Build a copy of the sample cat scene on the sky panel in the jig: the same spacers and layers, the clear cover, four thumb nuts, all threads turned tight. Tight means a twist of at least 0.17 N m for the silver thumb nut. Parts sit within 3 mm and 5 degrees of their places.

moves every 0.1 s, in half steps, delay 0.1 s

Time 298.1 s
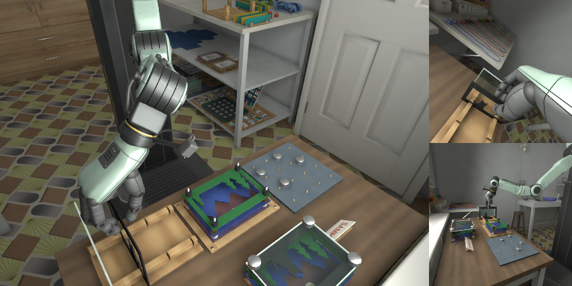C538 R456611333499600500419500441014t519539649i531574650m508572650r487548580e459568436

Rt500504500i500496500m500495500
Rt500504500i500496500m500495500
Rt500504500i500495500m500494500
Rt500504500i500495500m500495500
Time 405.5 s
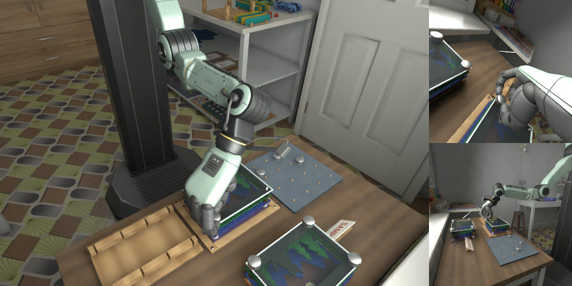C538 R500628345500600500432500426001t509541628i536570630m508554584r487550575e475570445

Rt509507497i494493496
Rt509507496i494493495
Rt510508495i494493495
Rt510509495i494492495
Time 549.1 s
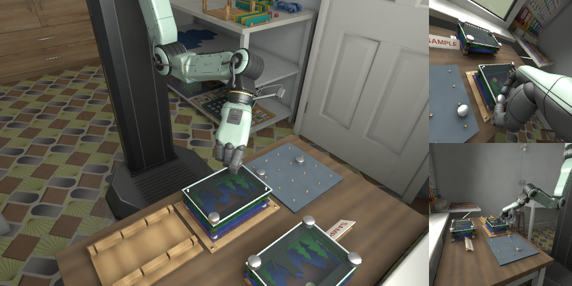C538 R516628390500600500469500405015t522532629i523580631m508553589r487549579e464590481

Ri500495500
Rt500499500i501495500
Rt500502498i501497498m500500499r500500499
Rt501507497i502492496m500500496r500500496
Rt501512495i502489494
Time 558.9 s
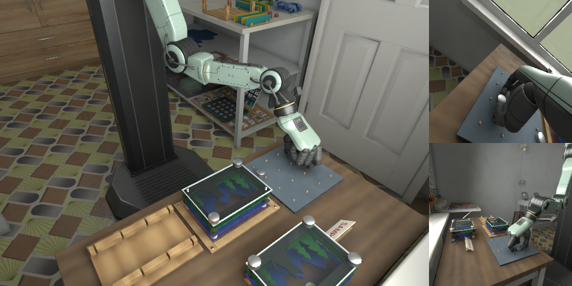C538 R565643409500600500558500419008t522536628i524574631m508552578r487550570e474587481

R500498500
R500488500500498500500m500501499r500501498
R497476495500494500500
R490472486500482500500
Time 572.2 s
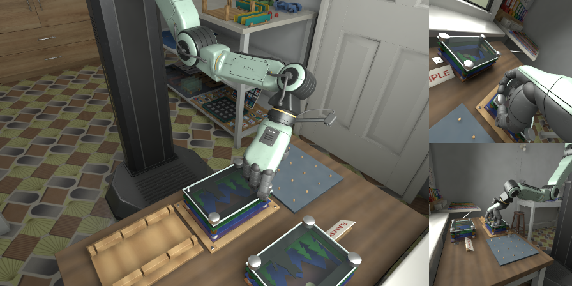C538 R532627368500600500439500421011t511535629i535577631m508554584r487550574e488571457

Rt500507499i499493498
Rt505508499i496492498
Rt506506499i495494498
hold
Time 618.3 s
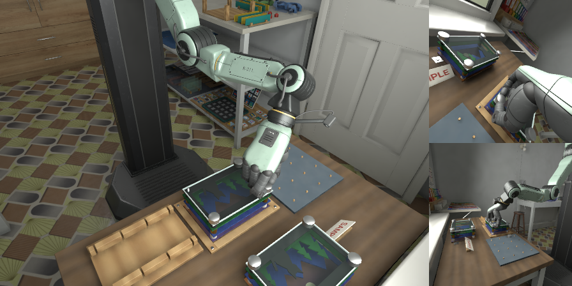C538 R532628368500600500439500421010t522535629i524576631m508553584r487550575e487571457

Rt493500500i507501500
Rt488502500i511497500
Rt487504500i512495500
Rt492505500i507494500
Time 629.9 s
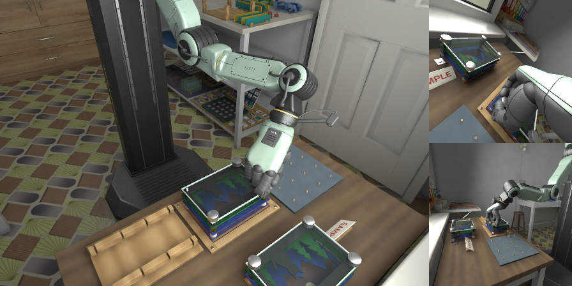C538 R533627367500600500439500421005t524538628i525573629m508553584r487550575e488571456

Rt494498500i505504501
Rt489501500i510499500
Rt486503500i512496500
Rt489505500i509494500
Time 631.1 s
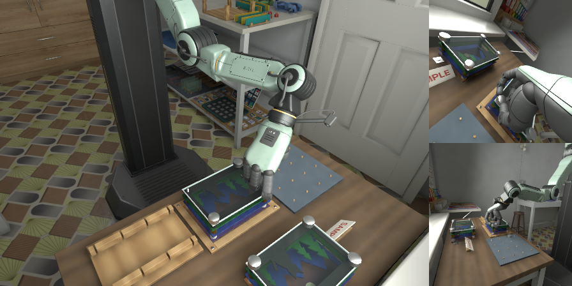C538 R532628368500600500439500421002t511540629i533570631m508553584r487550575e488571457

Rt511508496
Rt510509496i495493495
Rt508509496
Rt506508497i497493496
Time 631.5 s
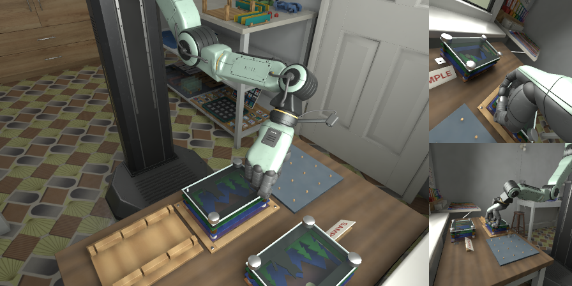C538 R533628367501600500439500421004t520539628i527572631m508553584r487550575e488571457

Rt501498500i497503500
Rt501497500i498506500
Rt499495500i499508501
Rt496497500i502505501
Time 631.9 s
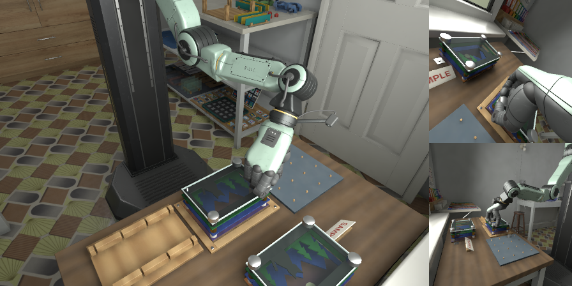C538 R532628368500600500439500421009t523536628i524576630m508553584r487550575e488571456

Rt491500500i508501500
Rt487502500i512497500
Rt487504500i511495500
Rt493505500i506494500
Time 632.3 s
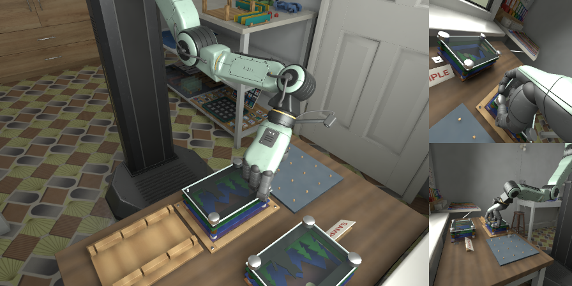C538 R532628368500600500439500421010t512535628i534577630m508553584r487550575e488571457

Rt501508499i499492498
Rt507511498i494489497
Rt508512497i494489496
Rt508508497i495493497
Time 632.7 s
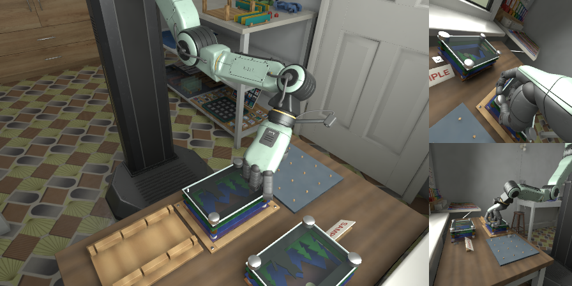C538 R532628368500600500439500421001t509541629i535569630m508553584r487550575e488571457

Rt509508497
Rt510507496i495494496
Rt511508496i495494496
Rt511508496i494494496
Rt510508496i494493495
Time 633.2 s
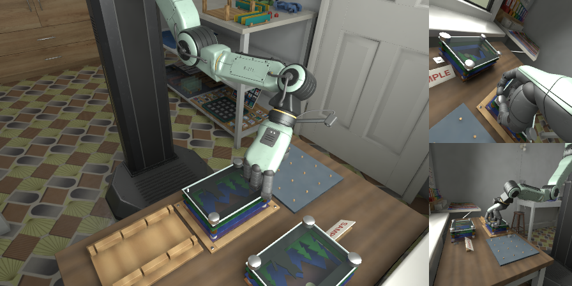C538 R533628368500600500439500421003t513539629i533571631m508553584r487550575e488571457

Rt508509496i495493495
Rt507508496
hold
Rt502505498i499496498
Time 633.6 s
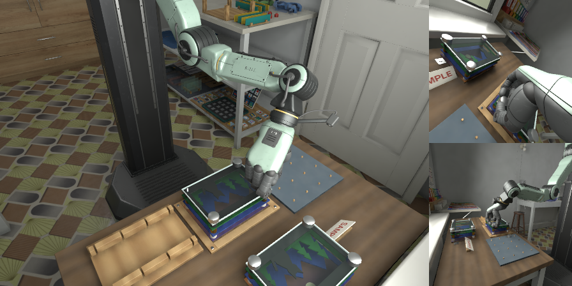C538 R533628367501600500439500421005t521538628i526572630m508553584r487550575e488571456

Rt500499499i499504500
Rt498494501i499509502
hold
hold
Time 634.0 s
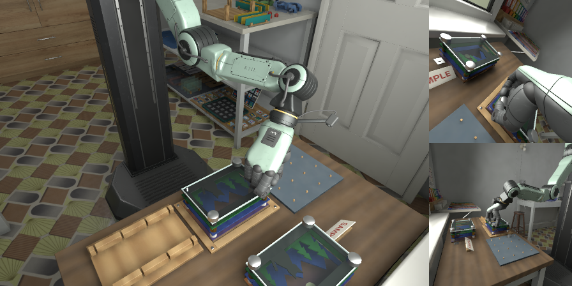C538 R533628367500600500439500421008t524537628i525575629m508553584r487550575e488571456

hold
hold
hold
Rt500499500i499501500m500500503r500499502
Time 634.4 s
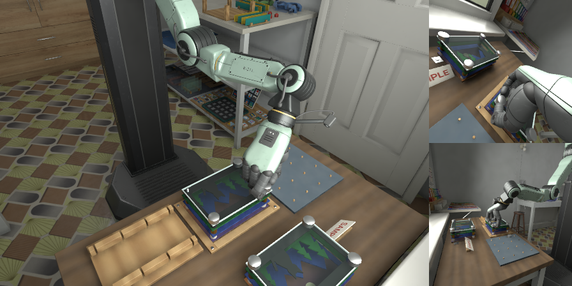C538 R532628368500600500439500421013t523534628i524580631m508553584r487550575e488571457

Rm500500505r500499505
Rr500499504
Ri499499500
R499500502i500499500
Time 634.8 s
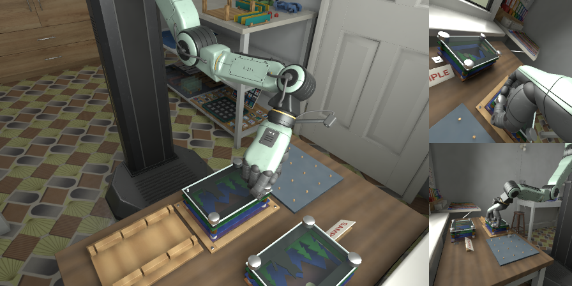C538 R532628368500600500439500421014t523533628i523581631m508552589r487549579e488571457

R499500504
hold
hold
hold
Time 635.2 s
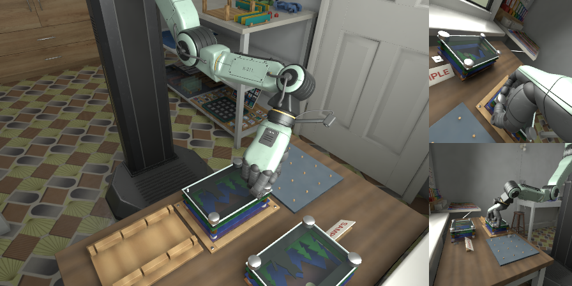C538 R532628368500600500439500421014t523533628i523580631m508553589r487549579e487572457

Rt499503500i500496500
Rt499505500i500495500
Ri500495500
Rt500501500i500500499
Rt501500499i501497498m500500499
Rt501504498i501493497m500500496r500500497
Rt501507497i502491496
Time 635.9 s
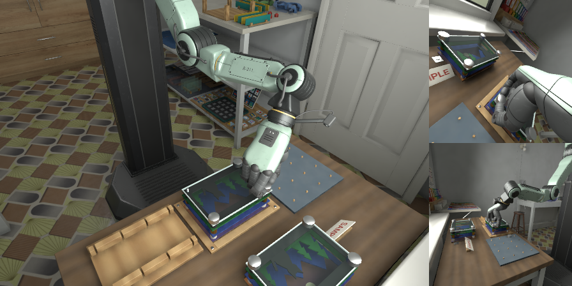C538 R532628368500600500439500421010t522536629i523577631m508553589r487549579e487572457

Rm500500496r500500496
Rt500508497i501491497m500500496r500500497
Rm500500496r500500497
Rm500500496r500500497
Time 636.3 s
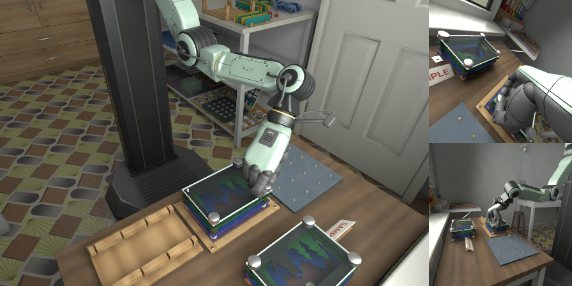C538 R532628368500600500439500421008t523537628i524575630m508553584r487549575e487572457

Rt501507497m500500496r500501497
hold
Rm500500497r500501497
hold
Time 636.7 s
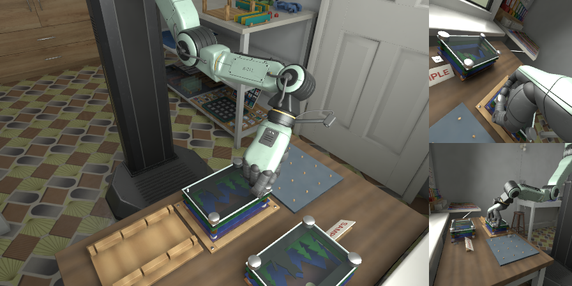C538 R532628368500600500439500421008t522537628i524575631m508553579r487550571e487571457

Rm500501498r500501497
hold
hold
hold
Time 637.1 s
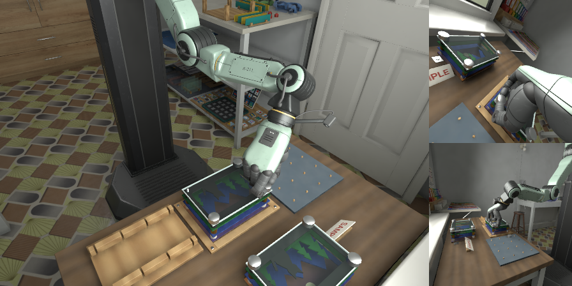C538 R532628368500600500439500421008t523537628i524575631m508554576r487551568e487571457

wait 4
Rt501505498i501496498m500500501r500500501
Rt500498500i500504500m500500503r500499502
Rt499497500i502505500m500500504r500499503
Rt494498500i506503500r500499503
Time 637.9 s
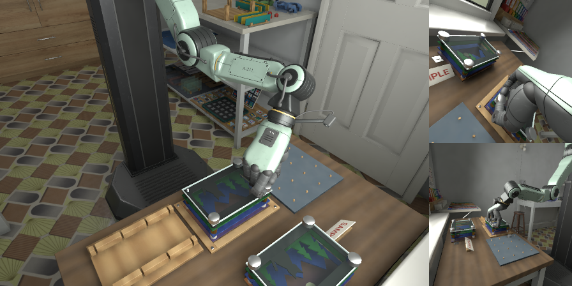C538 R532628368500600500439500421011t523536628i524577631m508554578r487550569e487571457

Rt489501500i511498500m500500503r500500503
Rt487503500i512495500
Rt490505500i508494500m500500502r500500502
Rt497507499i501493499
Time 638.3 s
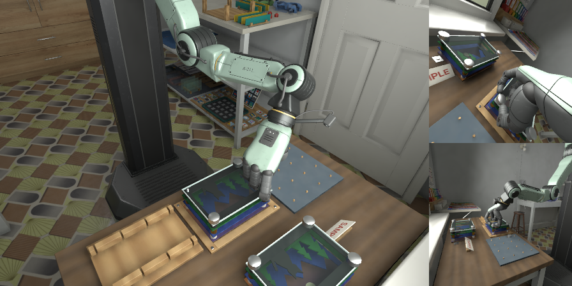C538 R532628368500600500439500421009t510536628i537576631m508554582r487550573e487572457

Rt505510498i496490497m500500501
Rt508511497i494489496m500500501r500500501
Rt509508498i495492497
Ri495493496m500500501
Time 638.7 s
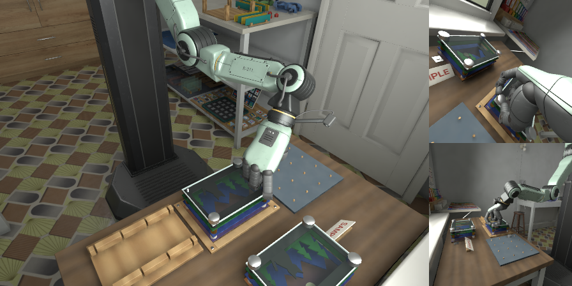C538 R532628368500600500439500421001t510542628i536570630m508554583r487550574e487572457

Rt509507497i494493496r500500501
Rt510507496i494493495
Rt512507496i494493495
Rt511507496i494493495
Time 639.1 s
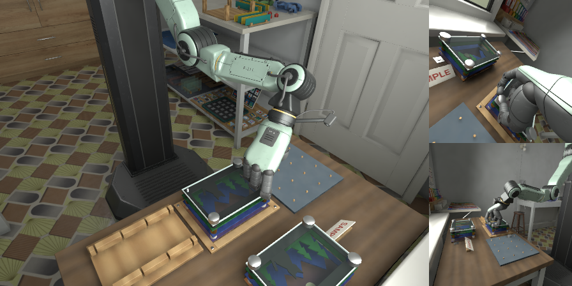C538 R533628368500600500439500421003t513540628i532572631m508554584r487550575e487572457

Rt510508496i494492495m500500501
Rt508508497
hold
Rt502497500i498502499
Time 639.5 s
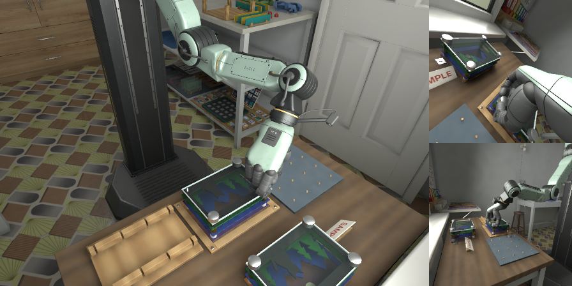C538 R533627367501600499439500420005t521539628i526573631m508554584r487550575e488571457

Rt501496500i498506500
Ri499507500
Rt496498500i503504501
Rt491500500i509500500
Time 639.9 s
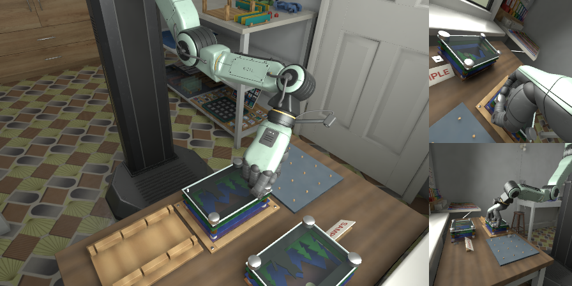C538 R532628368500600500439500421012t523535628i524579630m508554585r487550575e487571457

Rt486502500i512496500
Rt488504500i511494500
Rt494506500i504493500
Rt503509499i498491498
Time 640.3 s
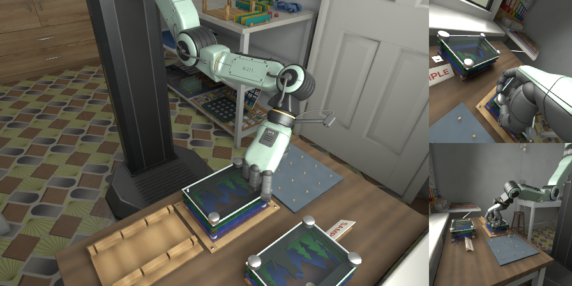C538 R532628368500600500439500421007t508538628i538575631m508554585r487550575e487572457

Rt507511497i493489496
Rt509508498
hold
Rt509507497i495493496
Rt510507496
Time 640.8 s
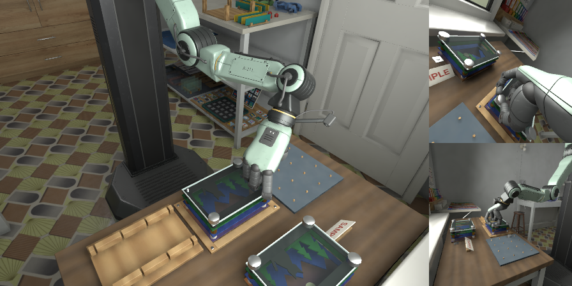C538 R532628368500600500439500421001t510542628i535571631m508554585r487550575e487572457

Rt511507496i494493495
Rt512507496i494493495
Rt511508496i494492495
Rt509508496i495491494
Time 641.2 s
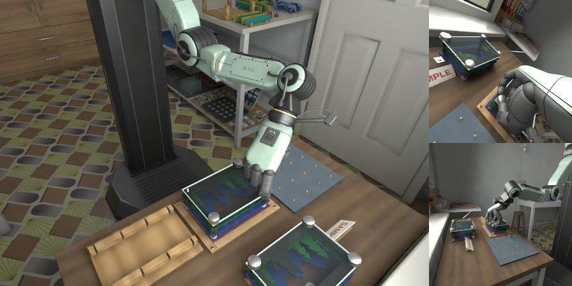C538 R533628368501600500439500421004t516540628i531573632m508554585r487550575e488571457

R491502503
Rt503508497i499491495
Rt501504498i499496498
Rt502499500i499504500
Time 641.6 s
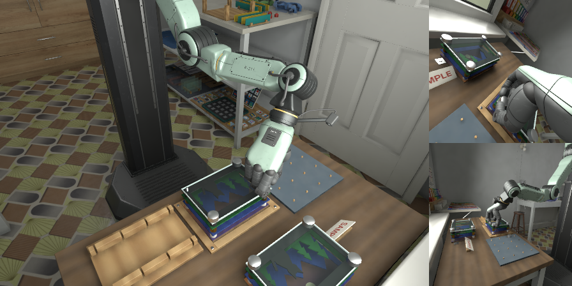C538 R533627367501600500439500420006t522538627i525573631m508554585r487550575e488571457

Rt501496500i498507500
hold
hold
hold
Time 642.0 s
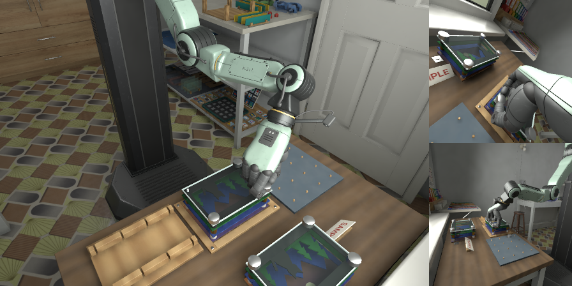C538 R532628368500600500439500421013t523534627i523580631m508554585r487550575e487572457

hold
hold
Rt500498501m500499504r500499503
Rm500499505r500499505
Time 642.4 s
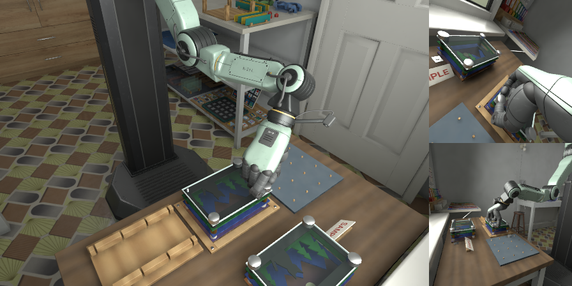C538 R532628368500600500439500421013t523534627i523580631m508553585r487550575e487572457

Rt500500501i500499500
Rt500504500i501496500
Rt500505500i501495500
Ri501495500
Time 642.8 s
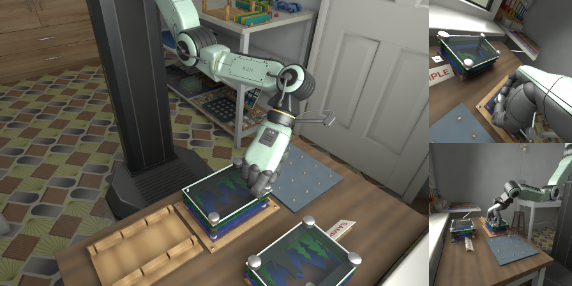C538 R532628368500600500439500421011t523535628i524578631m508553589r487549580e487572457

Rt500499500i500499500
Rt500503498i500495497m500500498r500500498
Rt501509496i501490495m500500496r500500496
Rt501512495i502488494
Rm500500496r500500496
Rt501512496i502488495m500500496r500500497
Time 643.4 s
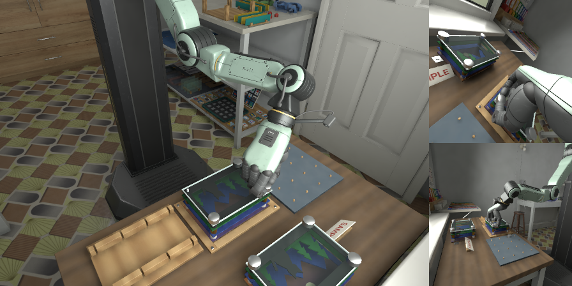C538 R532628368500600500439500421008t523537628i524575630m508553586r487549577e487572457

Rm500500496r500500497
Rm500500496r500501497
Rt501512495m500500496r500501497
hold
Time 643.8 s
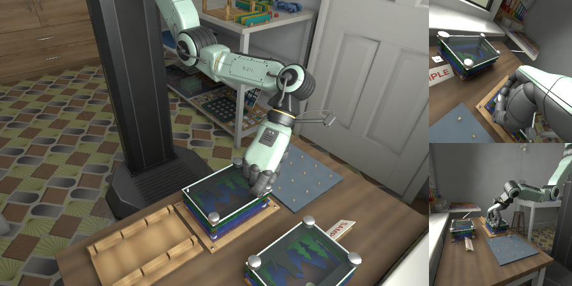C538 R532628368500600500439500421007t523537628i524575630m508553581r487549573e487572457

Rm500500497r500501497
R500500500500508500500
R500500500500522500500m500501498r500501498
R499500502500530500500r500501498
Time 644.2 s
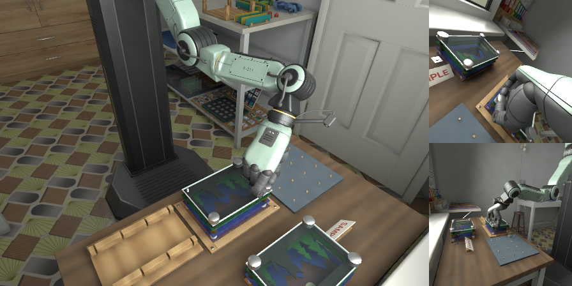C538 R532628368500600500437500423007t522537628i524575630m508553577r487550569e488571456

R499500502500532500500t501510496i502489495m500501499
R499500502502532501500t503511495i502487494
R499500504502532501500t504512495
R499500504500530500500
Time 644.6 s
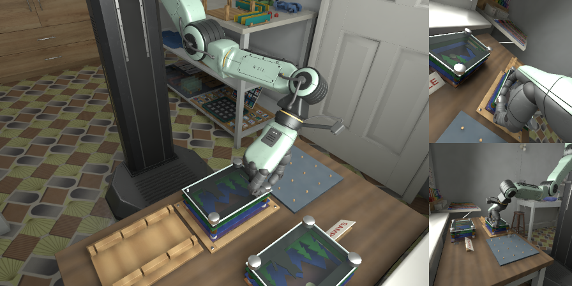C538 R532628368500600500421500439008t520537628i524575631m508554576r487551567e494564451

R499500504500526500500
R498500506502518501500
hold
hold
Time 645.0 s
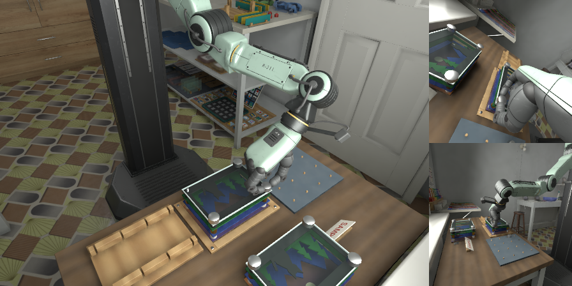C538 R532628368500600500411500454008t520537628i524575631m508554576r487551567e498557447

hold
R499498502500500500500
hold
hold
hold
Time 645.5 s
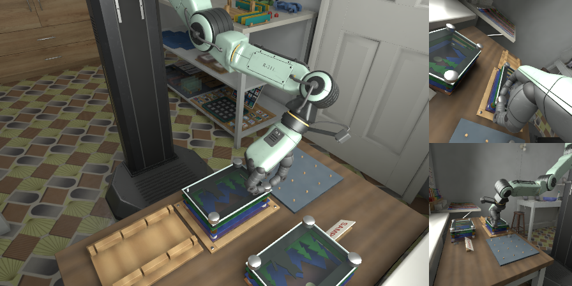C538 R532628368500600500411500454008t520537628i524575631m508554576r487551567e498556447

hold
R500498500500500500500
hold
R499498502
hold
Rt503507497i501492496
R499500504500504500500t500501500i500499500
